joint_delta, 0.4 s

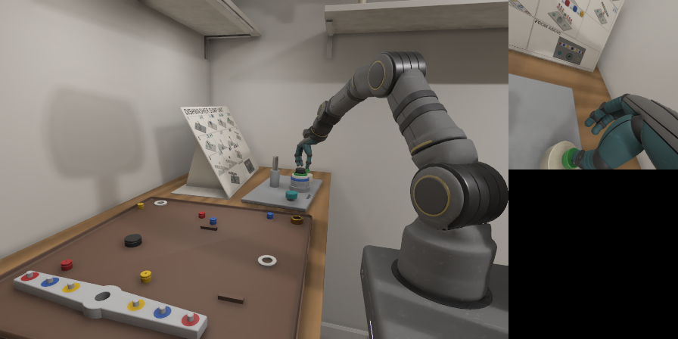R joints 57 33 -7 80 21 32 -26, 354 -492 71, 1 0 -100, 63 -77 1, 33, tips 12 16 104, 20 62 106, 5 61 105. Torso joints 476. Base. Camera 260 514 283, 26 -94 -23, -96 -27 3

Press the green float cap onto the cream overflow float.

R505519508508508476489498t500502501i500500500m500500500 T499 B500500500
